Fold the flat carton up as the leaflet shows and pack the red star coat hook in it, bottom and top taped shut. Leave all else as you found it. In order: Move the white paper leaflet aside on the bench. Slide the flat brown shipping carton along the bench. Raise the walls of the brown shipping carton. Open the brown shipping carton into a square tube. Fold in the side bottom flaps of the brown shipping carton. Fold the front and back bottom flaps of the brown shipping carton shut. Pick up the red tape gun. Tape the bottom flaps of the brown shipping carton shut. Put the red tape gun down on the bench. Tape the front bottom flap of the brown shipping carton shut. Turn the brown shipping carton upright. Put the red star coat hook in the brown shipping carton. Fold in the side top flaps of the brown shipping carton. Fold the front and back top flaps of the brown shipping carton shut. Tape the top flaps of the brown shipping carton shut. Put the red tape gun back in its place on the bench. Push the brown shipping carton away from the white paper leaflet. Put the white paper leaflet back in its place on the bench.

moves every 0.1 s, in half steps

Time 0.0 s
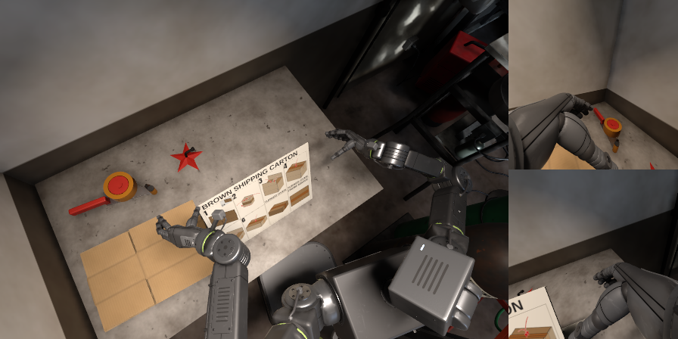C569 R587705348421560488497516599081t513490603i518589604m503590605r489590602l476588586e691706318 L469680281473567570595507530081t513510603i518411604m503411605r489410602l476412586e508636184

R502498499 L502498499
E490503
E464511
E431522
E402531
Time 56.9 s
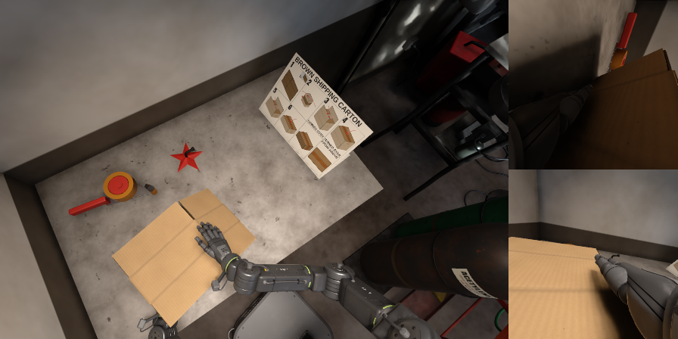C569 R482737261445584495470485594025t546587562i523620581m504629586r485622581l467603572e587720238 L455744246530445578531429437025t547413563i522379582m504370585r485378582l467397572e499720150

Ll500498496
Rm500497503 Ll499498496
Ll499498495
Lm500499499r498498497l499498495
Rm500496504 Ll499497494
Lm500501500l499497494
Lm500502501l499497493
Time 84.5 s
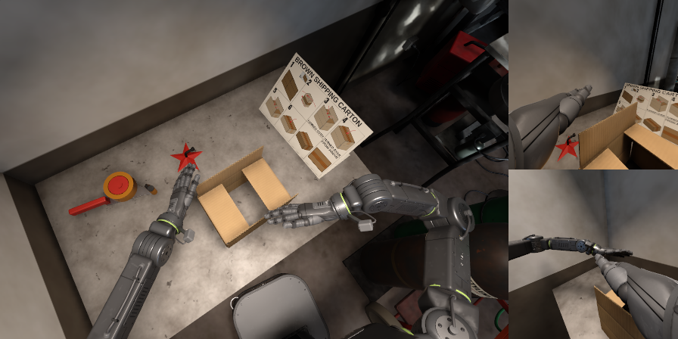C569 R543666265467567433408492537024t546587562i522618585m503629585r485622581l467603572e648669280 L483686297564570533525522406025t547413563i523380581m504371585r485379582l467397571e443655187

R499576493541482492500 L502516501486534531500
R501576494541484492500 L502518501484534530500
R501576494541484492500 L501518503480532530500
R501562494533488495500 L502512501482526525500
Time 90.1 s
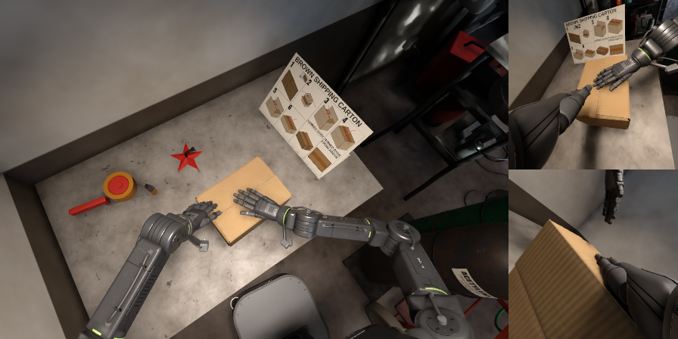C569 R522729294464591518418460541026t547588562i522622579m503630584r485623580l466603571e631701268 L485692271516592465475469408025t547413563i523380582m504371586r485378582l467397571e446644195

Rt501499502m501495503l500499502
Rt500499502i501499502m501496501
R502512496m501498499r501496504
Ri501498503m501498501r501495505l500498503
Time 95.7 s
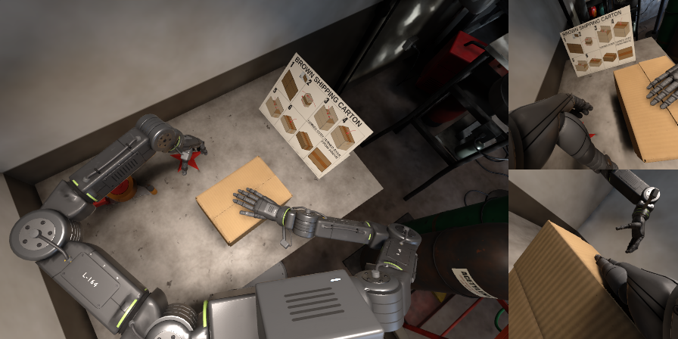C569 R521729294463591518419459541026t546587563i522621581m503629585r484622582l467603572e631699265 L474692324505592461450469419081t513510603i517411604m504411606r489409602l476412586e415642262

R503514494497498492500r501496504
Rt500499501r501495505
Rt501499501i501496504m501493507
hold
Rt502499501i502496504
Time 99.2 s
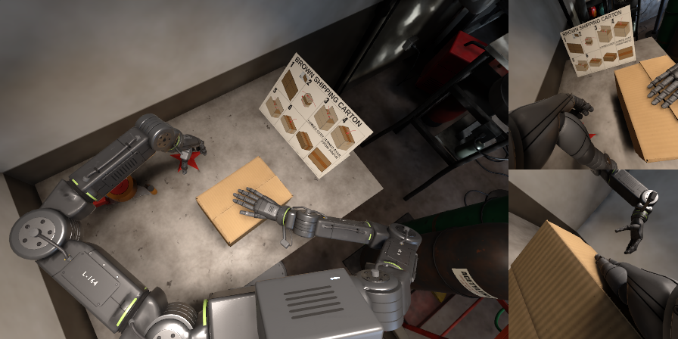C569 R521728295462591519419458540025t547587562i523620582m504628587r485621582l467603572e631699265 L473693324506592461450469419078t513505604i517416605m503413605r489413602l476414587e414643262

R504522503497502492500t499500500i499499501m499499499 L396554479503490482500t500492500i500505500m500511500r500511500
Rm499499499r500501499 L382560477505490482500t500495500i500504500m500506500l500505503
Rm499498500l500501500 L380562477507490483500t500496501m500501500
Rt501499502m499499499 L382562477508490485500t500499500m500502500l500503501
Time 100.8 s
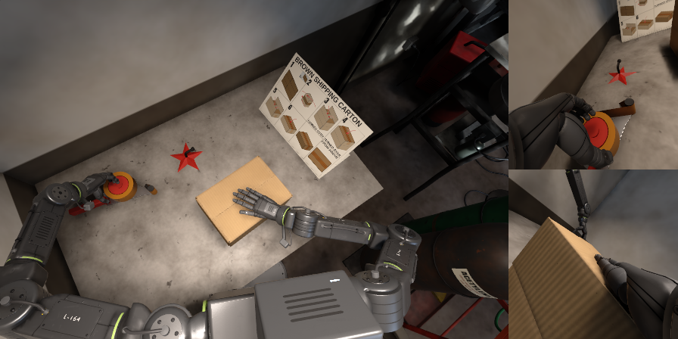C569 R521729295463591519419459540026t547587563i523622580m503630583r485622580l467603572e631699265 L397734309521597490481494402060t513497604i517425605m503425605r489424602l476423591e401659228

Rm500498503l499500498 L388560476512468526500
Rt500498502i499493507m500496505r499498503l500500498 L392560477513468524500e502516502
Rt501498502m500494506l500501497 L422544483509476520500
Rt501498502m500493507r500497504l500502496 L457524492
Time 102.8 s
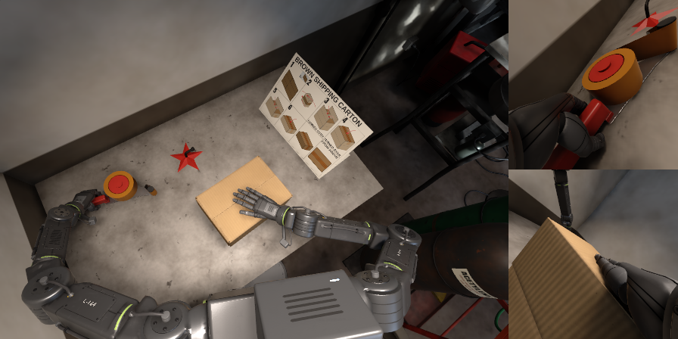C569 R521729295463591519419458540026t547587562i522621581m504629584r485622581l467605570e631699265 L377763305507600500502500400025t513478603i517440605m503440605r489438602l477436592e406675233

Rt500499502m500496506 Lt499510502
Rt502498502r501494506 Lt500501500i500499500
Rm500495506 Lt500497499i500501499
Rt500499502m500495506 L502498502
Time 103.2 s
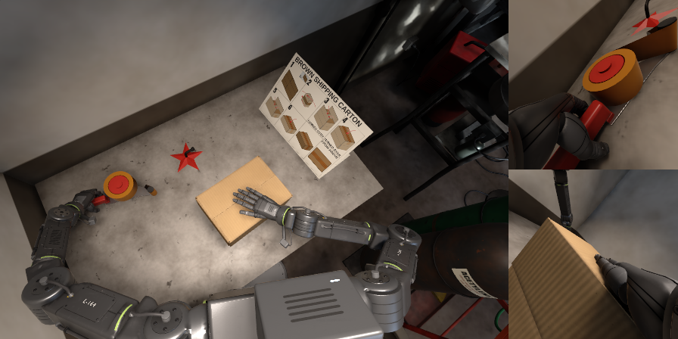C569 R521729295463591519419458540026t547587563i523621581m504630585r485622582l467605570e631699265 L377763305506600500502500400036t512486605i518437606m503438605r489438602l477436592e406675233

Ri498493507 Li500501500
Rr500495505 L502498502
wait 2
Lt500496500i500505500m500505500r500505500l500503500
Rt501499501 Li500506500
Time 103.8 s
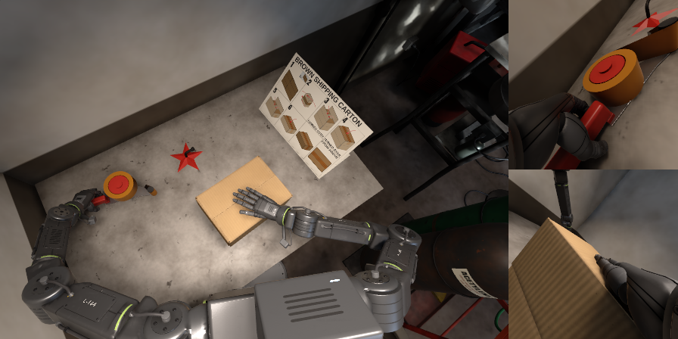C569 R521729295462591519419458540025t546587563i522621581m504630585r485622582l467605570e631699265 L377762306506600500502500400033t512483604i518438606m503438605r489438602l477436592e406675234

Rm500494506 Lt500496500i500506500m500505500l500504500
Lt500496500i500506500m500505500r500505500l500504500
Li500501499m500505500r500505500l500504500
Lt500497500m500505500l500505500
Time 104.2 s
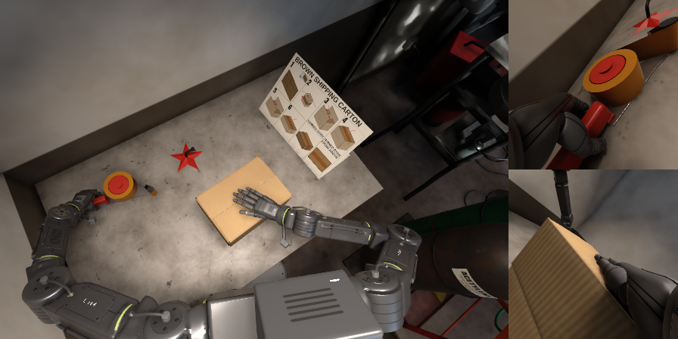C569 R521729295462591519419458540025t547587562i522621581m504629585r485622582l467605570e631699265 L377762306506600500502500400021t513479604i518444606m503445605r489445602l477441592e406675234

Ri499493507m500494507 Lt500501500m500505500r500505500l500505500
Lm500505500r500505500l500506500
Rr501495506 Li500499500m500505500l500506500
Lm500505500r500505500l500506500
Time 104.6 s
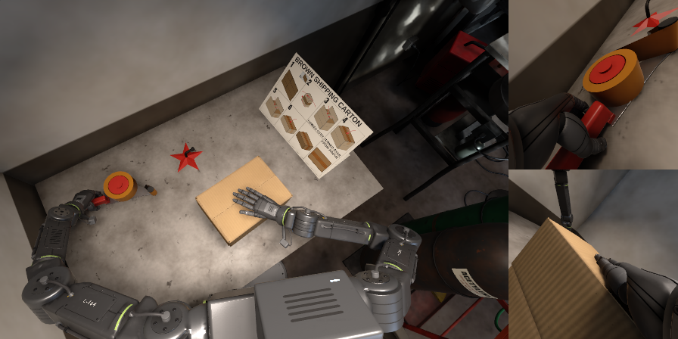C569 R521729295462591519419458540025t547587562i523620581m504629585r485622582l467605570e631699265 L377762306506600500502500400020t513479604i518443605m503451606r489451602l477448592e406675234

Lt500499500m500501499r500501500l500503500
Rr500495505 Lt501488497i500505499m500503498
Rr500494506 Lt502478494i499510498m500505497
Rr500495505 Lt502478492i499511497
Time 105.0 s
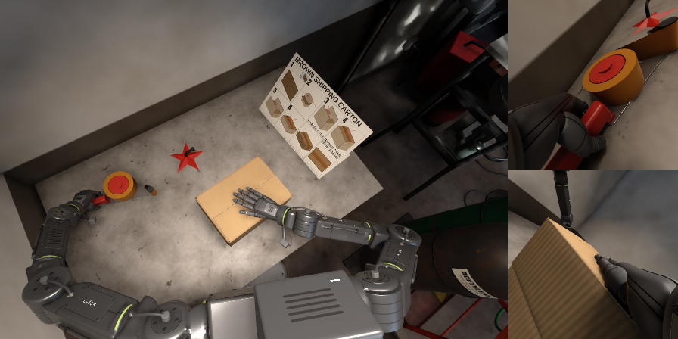C569 R521729295462591519419458540025t547587562i523620581m504629585r485622582l467605570e631699265 L377763306506600500502500400013t513474603i518444605m503453605r489452602l477451592e406675234

Ri498493507 Lt501481494i499512497m501507497r500501500l500501500
Lt500488495i500513496
Lt500487494i500515495m500504498
Rm500494506 Lt501484492i500515494m500504498r500501500
Lt501482492i500516494m500505498r500502500l500501500
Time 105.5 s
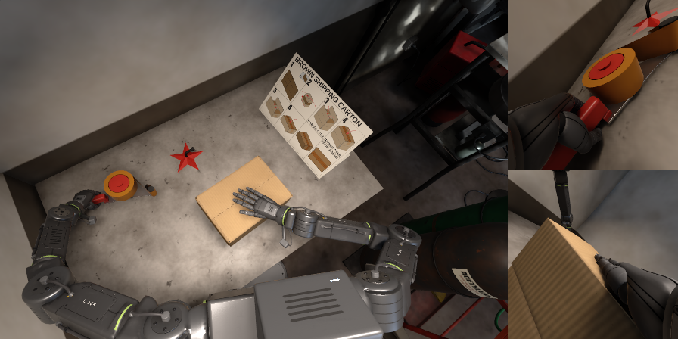C569 R521729295462591519419458540025t547587562i522620581m504629585r485622582l467605570e631699265 L377763306507600500503500400000t514465601i517448604m504458602r489453602l477452592e406675234

Lr500503500l500502500
Rt500499502 Lt500483492
Rm500494506 Lt500482492i499516495m500504499l500502500
hold
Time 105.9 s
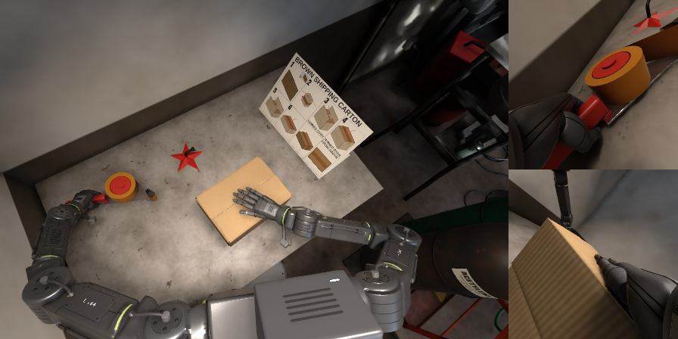C569 R521729295462591519419458540025t547587562i522620581m504629585r485622582l467605570e631699265 L377763306507600500503500400000t514463601i518451603m504461602r489455602l476454592e406675234

Rt501499502 L502496498m501505499r500501500l500502500
Lt501483492i499516494m501505498r500502500l501502499
Rt502498501 Lm501506497l501503499
Rt501498502m500494506
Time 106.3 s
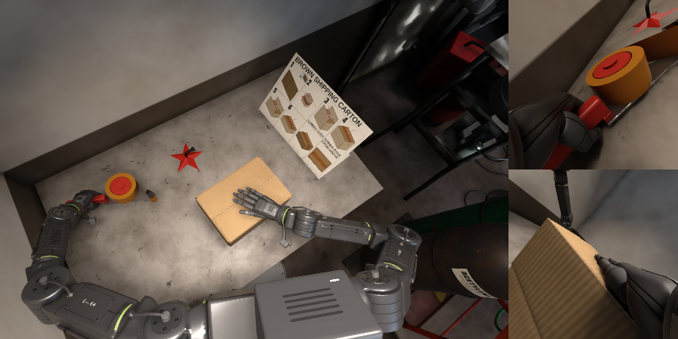C569 R521729295462591519419458540025t547587562i522620581m504629585r485622582l467605570e631699265 L377762306507600500503500400000t514463601i519451604m504462603r489457602l477455592e406675234

Rt500499502
hold
Rm500493507 Lt499493497i498509497m499500498r501502498l502501498
Rr501495504 Lt499514500i497512495m499506495r502511494l505506497
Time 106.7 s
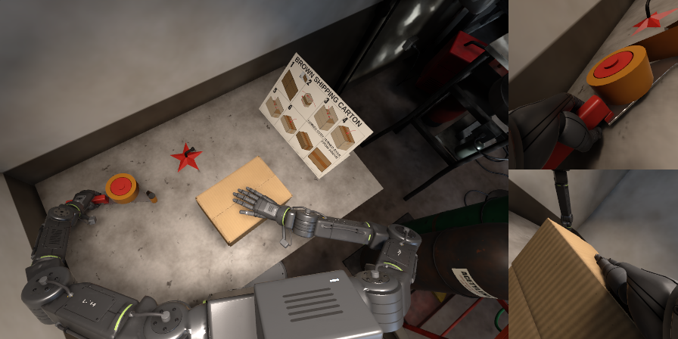C569 R521729295462591519419458540025t547587562i522620581m504629585r485622582l467605570e631699265 L377762306507600500503500400000t515464601i520451604m505462602r490458602l477456591e406675234

Rt501498501 Lr502511493l504506497
Ri499494507m500493508 Lt499514500m500504497r502511493l502505498
Rm500492508r501494506 Lt499510500i500507497m500501499r502510492l501502499
Rt501499502m500493508r501495505 Lt499510501i500505497r501510491
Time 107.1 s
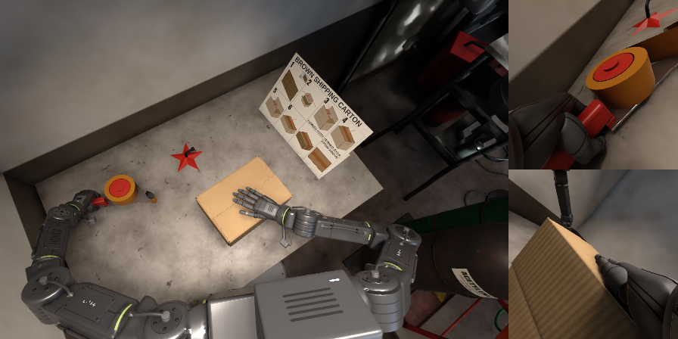C569 R521729295462591519419458540026t547587562i523621581m504629585r485621581l467605570e631699265 L377762306506600500503500400003t514480601i517462600m504467598r492471593l480462588e406675234

Ri499494506 Li500505497r501509491
Rt500499502i499494507 Lt500497501i499505497r501509490l501500500
Rr500495505 Lt500491500r501508490
Ri499494506m500493507 Lt501488499r502507490
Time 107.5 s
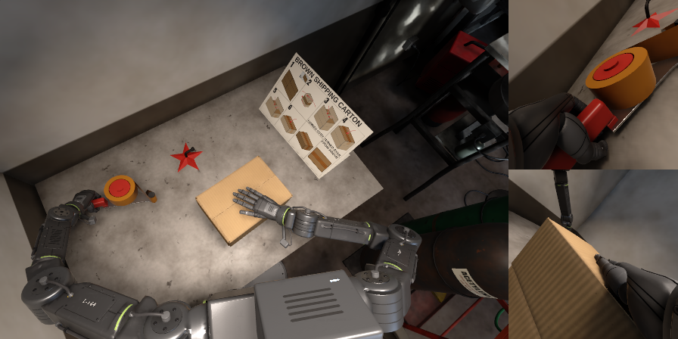C569 R521729295462591519419458540026t547587563i523621581m504629585r485621581l467605570e631699265 L377762306507600500502500400003t513483603i517468596m504467598r493480584l481462588e406675233

Ri498493507m500492507 Lt502483497i500502498r502506491
Rt500499501m500493507r500496505 Lt503478495i499505496r502505492
Rm500493507 Lt503477494i498506495
Ri499494506m500493507r501495506 Lt503480493r501502496
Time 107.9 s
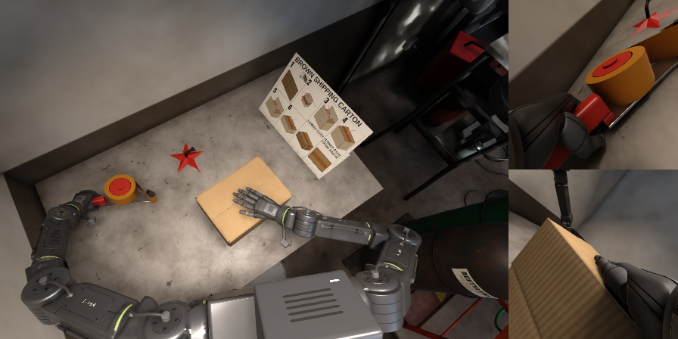C569 R521729295462591519419458540026t546586563i522620582m503629586r485621582l467605570e631699265 L377762305507600500502500400000t514473602i517466597m504467598r495485577l481462588e406675233

Ri499494506r501496505 Lt503482493r501502495
Rt500501500i499494505 Lt503485492i499503497m500503496r499496501l501503497
Lt502489493i499505495m500509491r499497500l504509494
Rt499501500i499494505r500497504 Lt501494495m500510491l504509494
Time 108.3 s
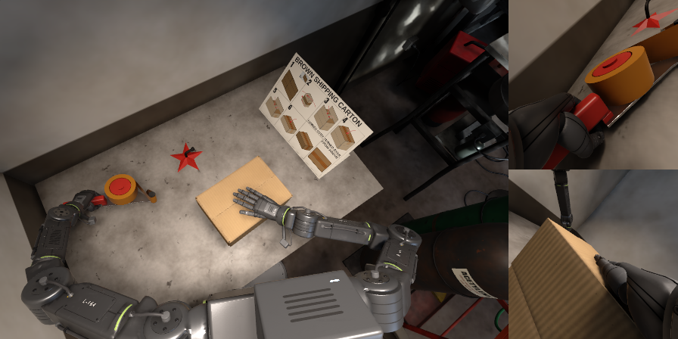C569 R521729295462590520419457540025t547587563i522620582m504629586r485621582l467605570e631699265 L377762306507600500502500400000t515471601i517465597m504472593r494482576l483467585e406675233

Rt499500500i499494505r500497503 Lt500499498i499507494m500508491l504508493
Rt500499500i499494504 Lt499501500i499507494m500505493r499499500l503506494
Rt500499500i499495504 Lt499503502i499507494
Rt501500500i499496503m500493508 Lt499502502i499506494m500502495l503503495
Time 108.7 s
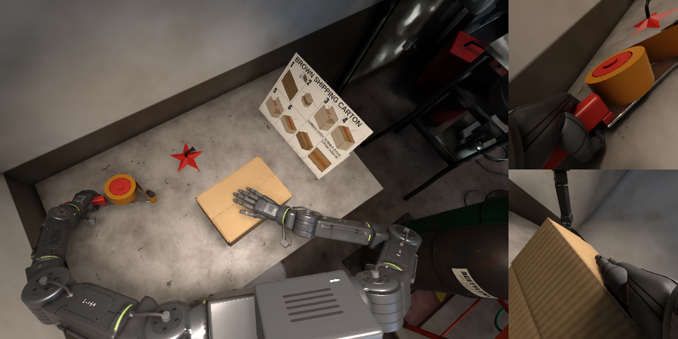C569 R521729295462591520419458540025t545587562i522620581m504629586r485621583l467605570e631699265 L377762306507600500502500400000t514477602i517469593m504477586r494481575l484474579e406675234

Rt503499500i499495503 Lt499502502m500501495
Rt502499500i499494504 Lt499502501i499505494l503502496
Rt500499501i500495504m500493507 Lt498502501i499505493m500501495l503501496
Rt499499502r500497502 Lt495502501i500505493m500501495
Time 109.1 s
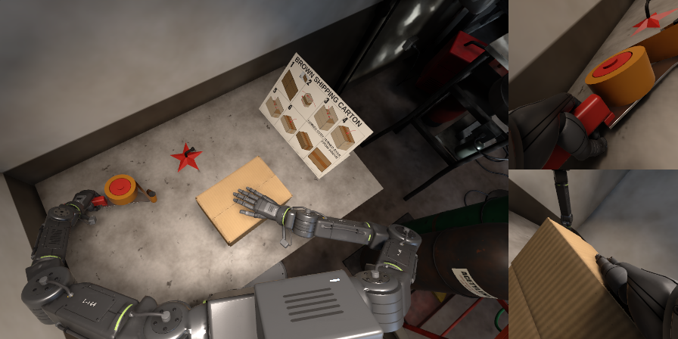C569 R521729295462591520419458540024t546588561i522619581m504629586r486621583l467605570e631699265 L377762306506600500502500400000t513480604i516474587m504478581r494482575l485476576e406675234

Ri500497503 Lt493502501i500505493m500501495l503501496
Rt499499502i500496504r500497502 Lt494500501i501504493m500501495l503501496
Rt500499502i500497504r500497502 Lt497497500m500500495l503501496
Ri500496505r500497501 Lt499495499m501500495l503501496
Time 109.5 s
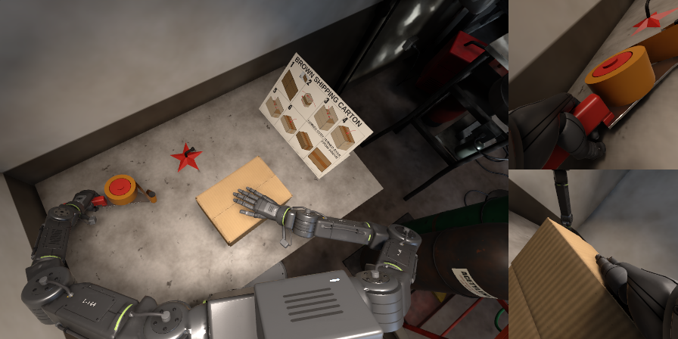C569 R521729295462591520419458540024t546588562i522619581m504629586r486621582l467605570e631699265 L377762306506600500503500400000t508483605i517475583m504477578r494482574l484476573e406675233

Rt499499502i500497504r499498500 L502486498t500494499m501500495l503501496
Rt498499502i500496505r499498500 L502470498
Ri500495506r499497501 L502444498m500501495l503501496
Rt497500503i500494507m499492508 L502428500m500500495l503500496
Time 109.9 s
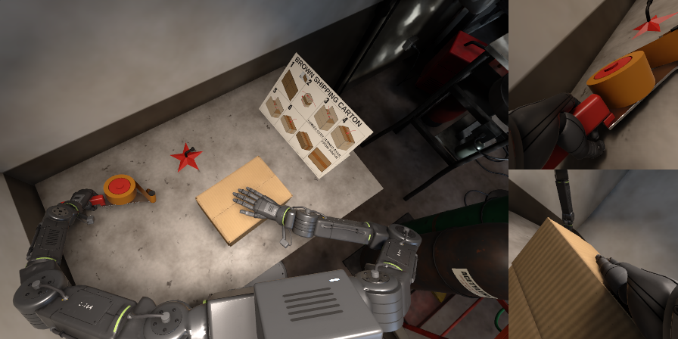C569 R521729295462591519419458540025t545587562i522621581m504630585r485621580l467605570e631699265 L377757305506600500503500400000t508481604i517475583m505476574r493481575l485477569e405672232

Ri500495506r500498501 L502438500t499497500m500500495l502500496
Ri500495506r500498502 L502458498m500501494l502500496
Rt498499502m500492508 Lm499502493
Ri500495506r500498503 Lm499502492l502501495
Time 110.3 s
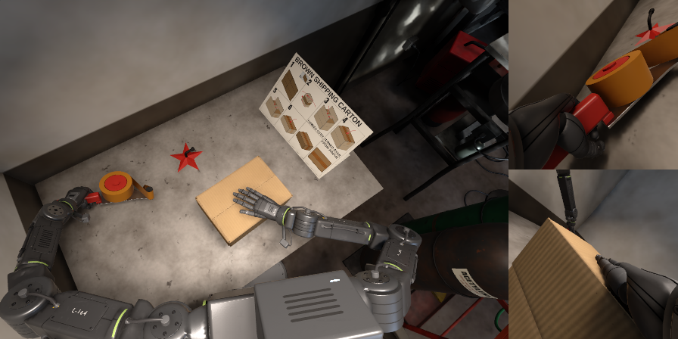C569 R521729295462591519419458540025t545588563i522621581m503629585r485621580l467605570e631699265 L377751305505600500502500400000t508481604i517475582m504476572r493481575l486477568e403666229

hold
Rt498499502m500491509r501498503 L502496500
Rt497500502r501498504 L502496500503500496500i499500497m500499496r500498498l501499497
Lm501500495r500500496l502500496
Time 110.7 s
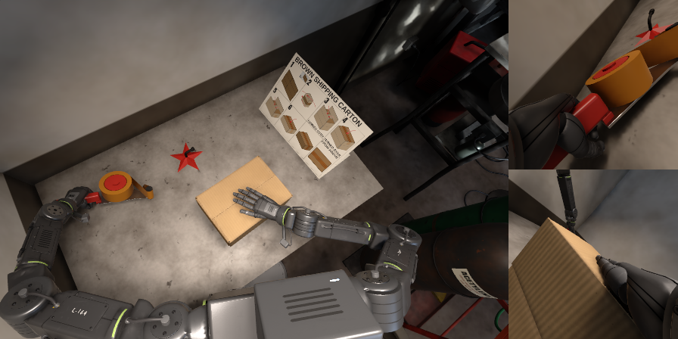C569 R521729295462591519419458540025t544588563i522621581m504629585r485621581l467605570e631699265 L377751305506600500502500400000t508481604i517475582m504476572r493481575l485477567e403666229

Ri501495506 Lr500500496
Rr501497504 Lr500500495
Ri501494506 Lt499498500
Ri500492508 Lm500501495r500500496
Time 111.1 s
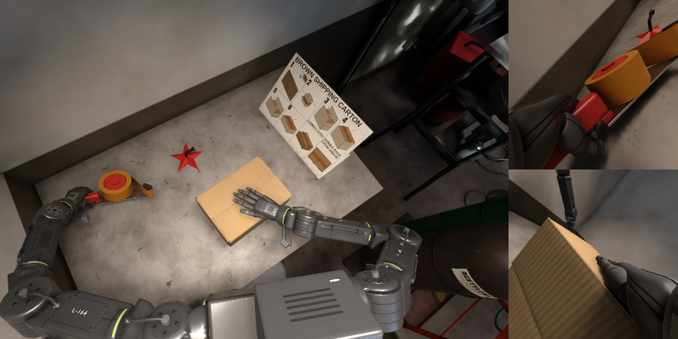C569 R521729295462591519419458540025t543588563i522621581m504629585r485622582l467605570e631699265 L377751305506600500502500400000t508480604i516473581m505476572r493480571l485477567e403667229

Ri500492507 Lr500500495
Ri500495505m500491509
Rr500497503
Rt498500501
Lr499500495
hold
Ri501495505m499491510 Lm500500495
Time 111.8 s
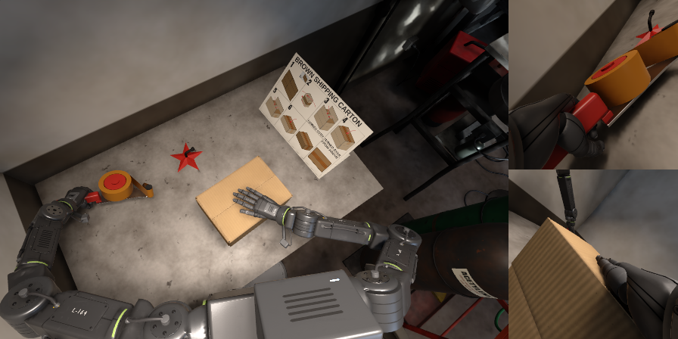C569 R521729295462591519419458540024t543588563i522621581m504629585r485622581l467605570e631699265 L377751305506600500502500400000t508481605i516473581m505476572r493479568l485477567e403667229

Rr500497504
Rt498500501 L504492501
Rm500491509 L504460501
Rr500497503 L506426503
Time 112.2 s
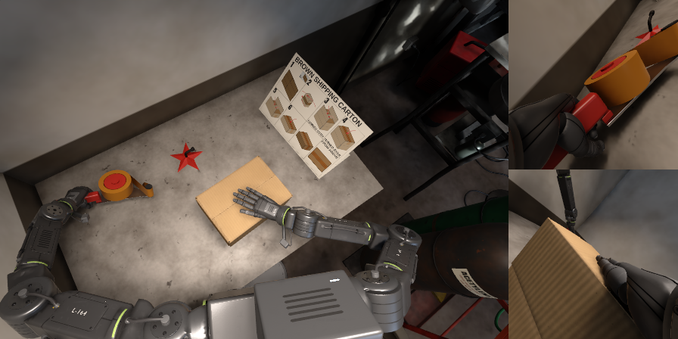C569 R521729295462591519419458540024t543588563i523621581m504629585r485622582l467605570e631699265 L377751306506600500502500400000t508480605i516473581m505475571r493479568l485477567e402666228

Ri500495506 L529420526504510501500
Rm499492508r500497503 L559442557505522505500
L585462581509530507500
Rt500499501m500491508 L596470592511534510500
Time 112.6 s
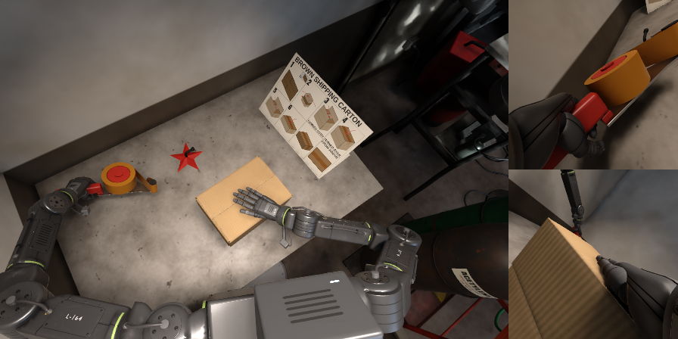C569 R521729295462591519419458540024t543588562i522621581m503629585r485622582l467605570e631699265 L382740311504600501495502400000t508480605i516473581m505475571r493479568l485477567e402662228

Ri501495505 L598466591512534512500
Rm500490509 L598462589514534512500
Rt499500501r500497504 L597456585516534514500
Ri500495505m499489510 L598452581516532514500
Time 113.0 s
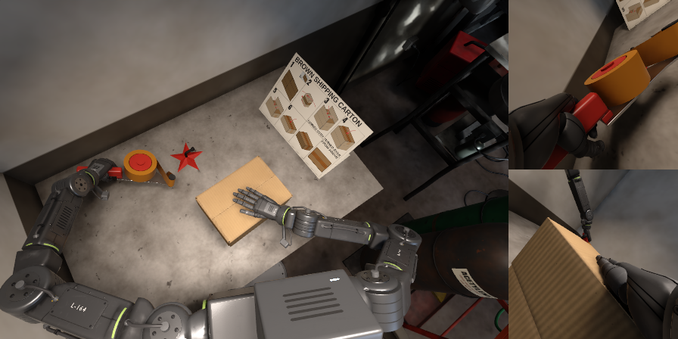C569 R521729295462591519419458540024t544588562i523621581m504629585r485622582l467605570e631699265 L399735328496600509473507404000t508480605i516473581m505475571r493479568l485477567e403663236

Rm499490510 L598446579518532515500
Ri500494506r500497503 L600444575520532515500
Rt498500501 L601440571520532515500
Rm499489510 L599436569522530515500e514486544
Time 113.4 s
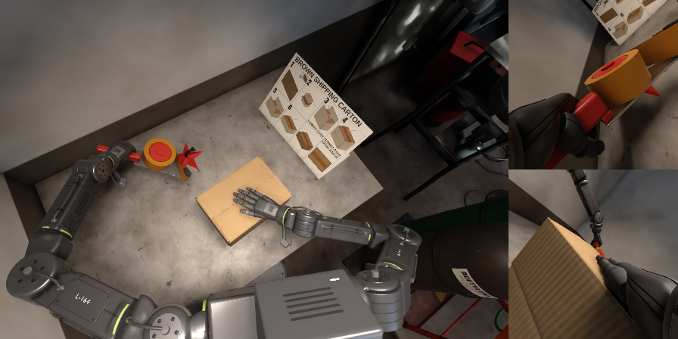C569 R521729295462591519419458540024t544588562i523621581m504629585r485622582l467605570e631699265 L415726342488597520455513412000t508480605i516474581m505475571r493479568l485477567e405663243

L600432565522530515500
Rr500497504 L600430561522530515500
Rm499489511 L599428555524528518500
Rr500497503 L600426551524528518500
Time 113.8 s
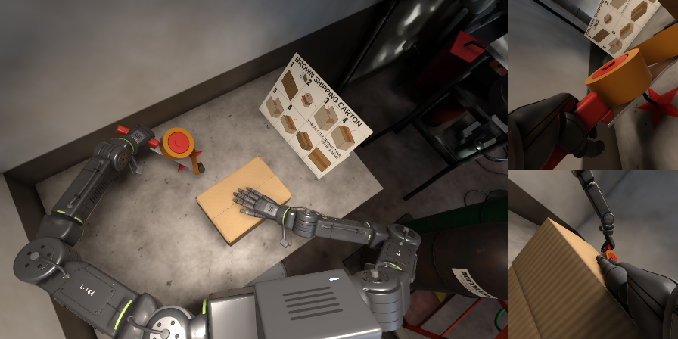C569 R521729295462591519419458540024t543588562i522621581m504629585r485622582l467605570e631700265 L429716352484593533440517422000t508480605i516474581m505475571r493479568l485477567e408660251

Rr500494506 L601424545526528516500
Rr501493506 L601422541526528516500i499501498
Rr500497502 L602420537528526516500i499500498
Rt498499501r500497502 L602418533528526516500
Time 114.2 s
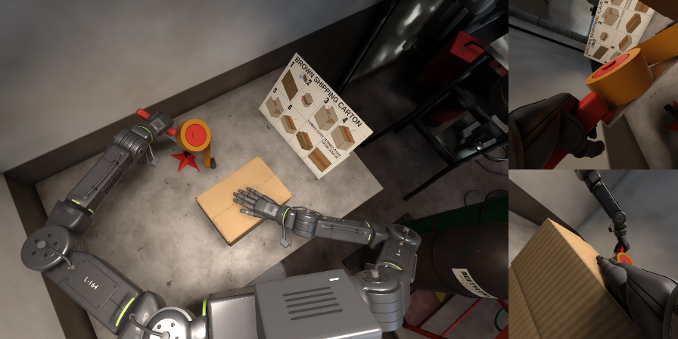C569 R521729295462590520419457540023t543588562i522620582m504628586r485621583l467605570e631700265 L447702361480584551425521437000t508480605i515474580m505475571r493479568l485477567e411659257

Ri500495506m500490510r500498501 L603416529528526514500i500500498e523482538
Rt498500502r500497501 L602416523528526514500e525476540
L601416516528526514500e525478538
Rt499500501i500495505m499490509r500497501 L602416510528526514500
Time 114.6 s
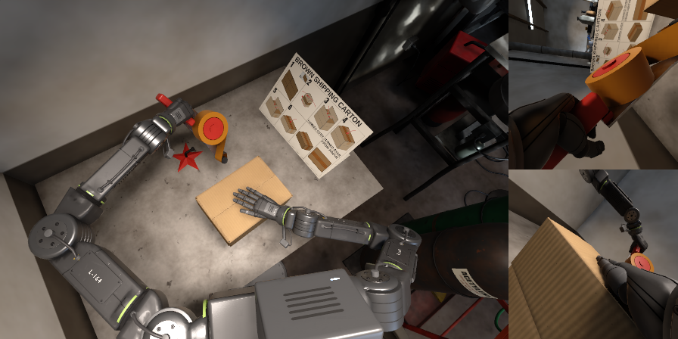C569 R521729295462591520419458540024t543589563i523621581m504629586r485621582l467605570e631699265 L464688366481572567415522452000t508481605i515473579m505475571r493479568l485477567e415655263

Rt500499501i500494506m499490509r500496502 L602414507530524514500
Rt499499501r500497502 L603416503530524514500
Rt501499501m499490510 L604416497531524512500i500500499
Rt500499501 L600416492531524512500i499500498
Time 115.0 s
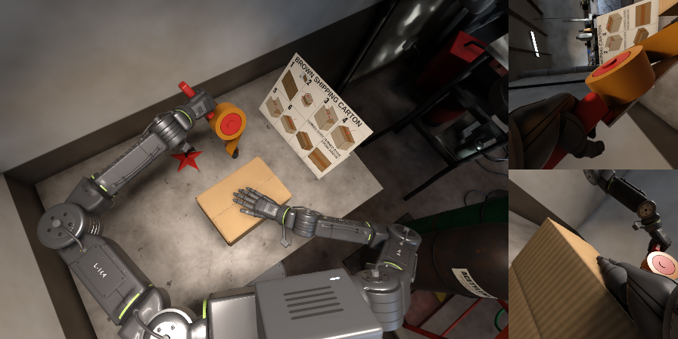C569 R521729295462591519419458540024t542588563i523621581m504629585r485621581l467605570e631699265 L481674368485557581407520469000t507481605i515473578m505475571r493479568l484477567e419654268

Rt499500501r500497503 L601416484531526512500
L600418480533526513500
Rr500497504 L601418474533526513500i500499499
Rm499489511 L599420470533524513500
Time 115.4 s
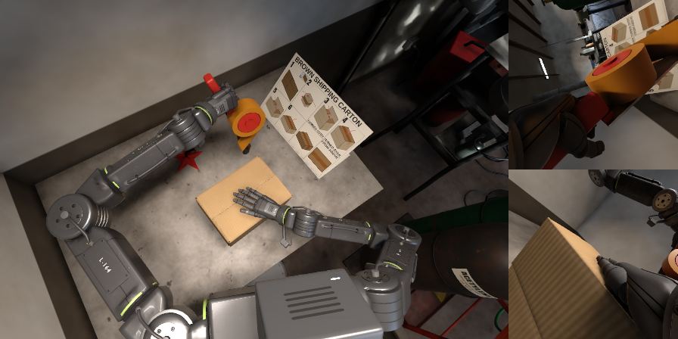C569 R521729295462591519419458540024t542589562i523621581m504629585r485621581l467605570e631699265 L498660366493540592402516486000t507481605i515473577m505475571r493479568l484477567e424651273

Rt499499501 L600422464533524511500
Rr500497504 L599426460533524511500
Rt501499501 L598428453533526511500
Rr500497505 L592430451531524510500
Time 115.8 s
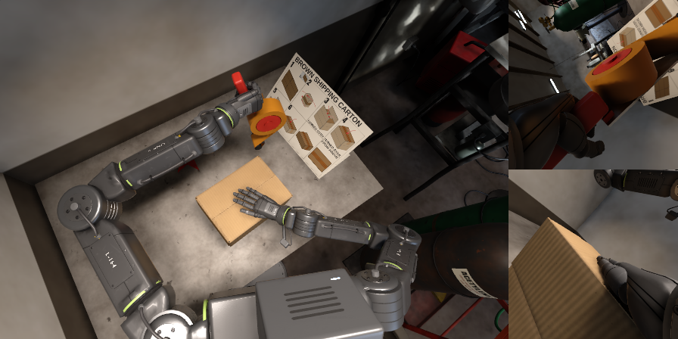C569 R521729295462591519419458540024t542588562i523621581m504629585r485621581l467605570e631699265 L515647360504521598400509502000t507481605i515472577m505475571r493479568l484477567e429649278

Rt500499501r500496506 L568450461523518507500m500500496
Rt500499501i499494506r500496505 L538472477512510504500
Rr500497504
Rr500498503
